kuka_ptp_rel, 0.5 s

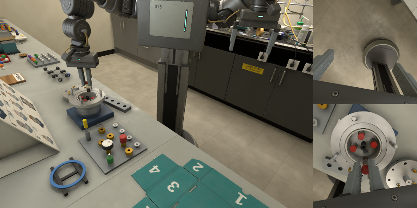R joints 114 30 -121 101 -68 17 -35, 539 -253 155, 0 0 -100, 23 -97 0, 14. L joints -26 139 40 121 -67 37 157, 424 345 323, 0 0 -100, 0 -100 0, 110. Torso joints 752. Base. Camera 1168 205 517, -82 -21 -53, -26 96 3

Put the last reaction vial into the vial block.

R: PTP_REL {A1 -4.13, A2 -0.11, A3 -0.66, A4 -0.54, A5 2.11, A6 -3.72, A7 -0.06}
R: GRIP(11.3)
